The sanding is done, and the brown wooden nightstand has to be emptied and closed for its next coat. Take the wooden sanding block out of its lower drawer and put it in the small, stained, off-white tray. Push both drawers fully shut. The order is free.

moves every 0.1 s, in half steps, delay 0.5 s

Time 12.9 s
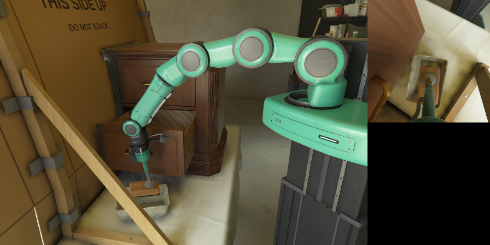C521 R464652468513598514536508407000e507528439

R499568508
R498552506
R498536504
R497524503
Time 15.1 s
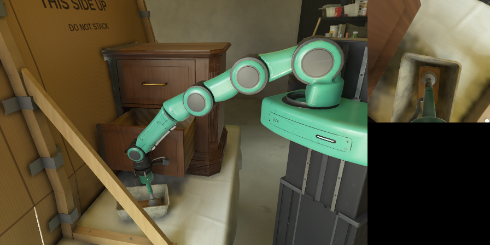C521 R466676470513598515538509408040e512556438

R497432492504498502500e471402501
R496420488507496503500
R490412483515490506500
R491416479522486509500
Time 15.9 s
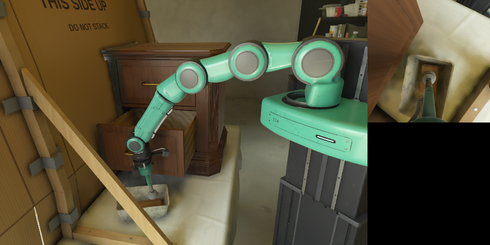C521 R465664469511598518539512409040e507536438

R497404512527488498500
R482416529531492489500
R470430546533494483500
R468444558529496482500
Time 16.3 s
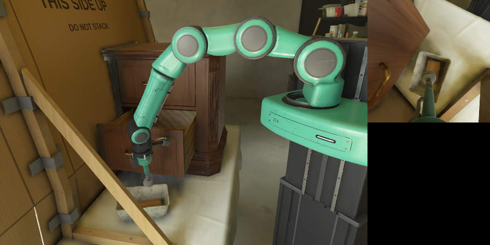C521 R464645464500593536548532418040e506514429

R478460569524498484500
R494472573517498490500
R506486565509498495500
R510492554
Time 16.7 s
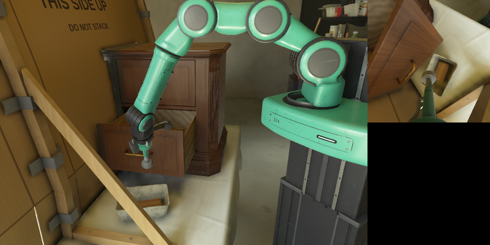C521 R463625466496584554556547431040e509501423

R510498543
R512498539502500501500
R515496554
R519498570
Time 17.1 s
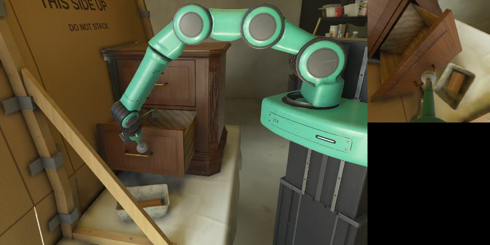C521 R458616479503574567563551441040e507505425

R528494589
R529494598
R529496598
R528496596
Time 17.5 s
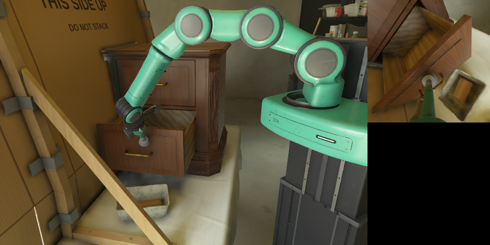C521 R459615489503573568564551442040e508505430

R527496591
R526496590
R526496590
R527494593
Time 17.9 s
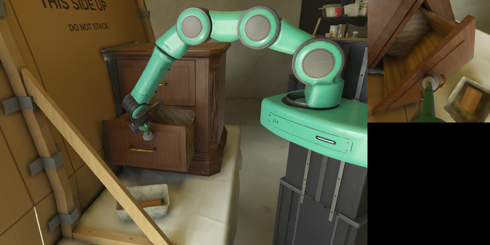C521 R462616502503572569564551443040e510506438

R528494596
R527494593
R525494586
R522494574
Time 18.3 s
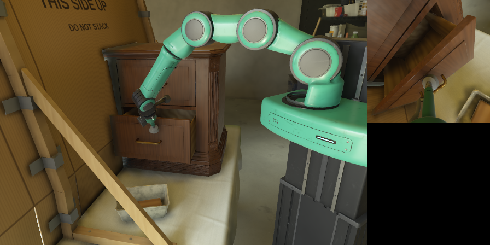C521 R466616519503573569564551443040e514508447

R518494557
R515494543
R512494533
R511494531
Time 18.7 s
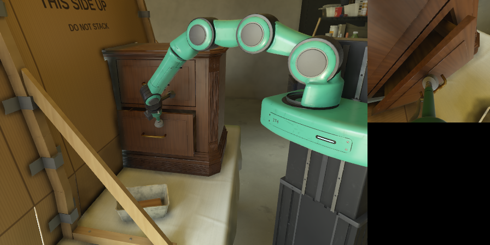C521 R470616536504573569564551443040e517513455

R511494531
R510494528
hold
hold
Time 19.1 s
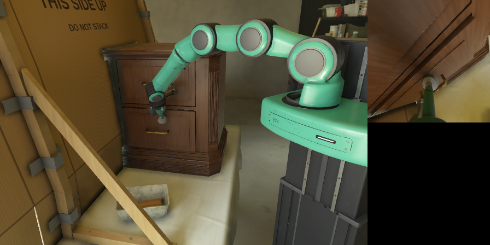C521 R473616546503573569564551443040e520516460

R504492502
R500486478
R493472448
R488460424
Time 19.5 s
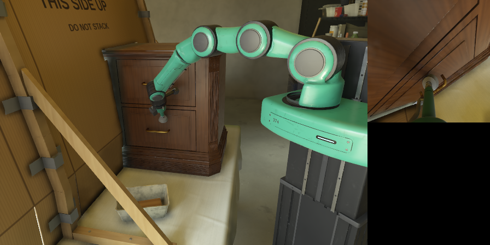C521 R473616548503572569564551443040e520518461

R487450415
R491448421
R493460443
R497474466
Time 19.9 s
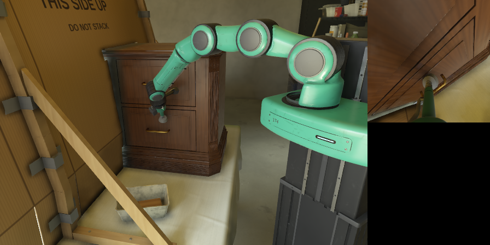C521 R473615546504572569564552443040e520515460

R500488485
R503494497
hold
hold
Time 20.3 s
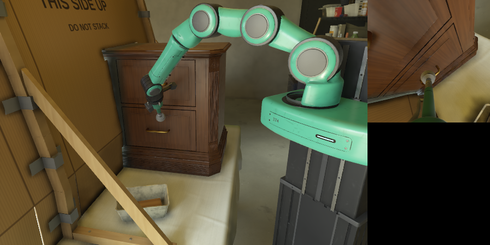C521 R471605531503572569564552443040e519501452

R501500498
hold
hold
hold
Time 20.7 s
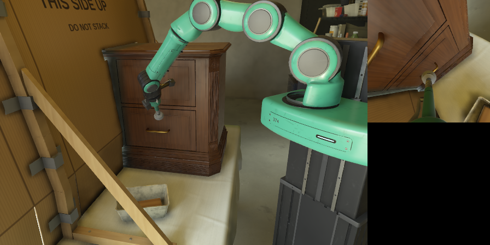C521 R470602526503573569563552442040e519498449

hold
hold
hold
hold
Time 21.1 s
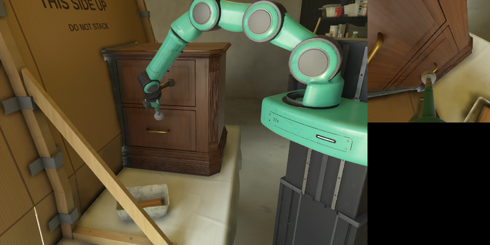C521 R470602526503573568563551442040e519498449

hold
hold
hold
hold
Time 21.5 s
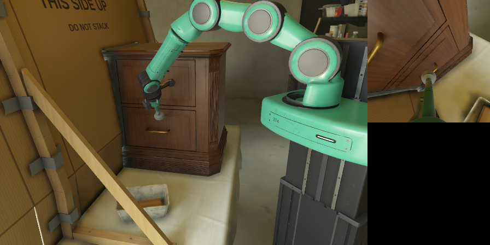C521 R470602526503573568563551442040e519498449

hold
hold
hold
hold
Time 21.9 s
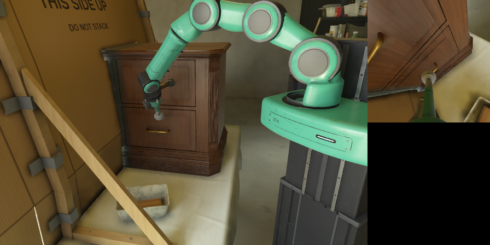C521 R470602526503573568563551442040e519498449

done
